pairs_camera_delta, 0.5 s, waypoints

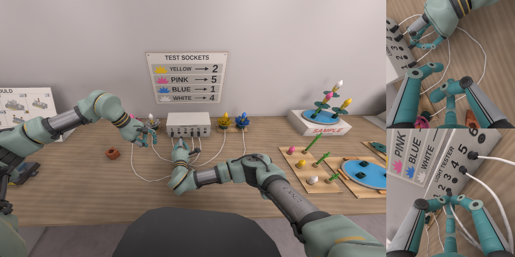R -63 72 701, -6 -56 83, 1 83 56, 2, tips 0 -10 145, 7 4 146, -8 5 146. L -194 75 585, 39 64 66, 5 70 -71, 36, tips 0 -28 103, 22 -12 147, -22 -12 147. Base. Head 5 42. Camera 1439, 0 -74 -67

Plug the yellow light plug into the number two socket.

R: position x=-17 y=-6 z=+13 rotation rx=+0.3 ry=+0.3 rz=+0.2 grip=-2 thumb thumb_x=+0 thumb_y=+9 thumb_z=-5 index index_x=-14 index_y=-8 index_z=-9 middle middle_x=+14 middle_y=-8 middle_z=-9 | L: position x=-61 y=+14 z=-32 rotation rx=-0.2 ry=-8.5 rz=+9.8 thumb thumb_x=+0 thumb_y=+0 thumb_z=-1 index index_x=+0 index_y=+0 index_z=+0 middle middle_x=+0 middle_y=+1 middle_z=+0
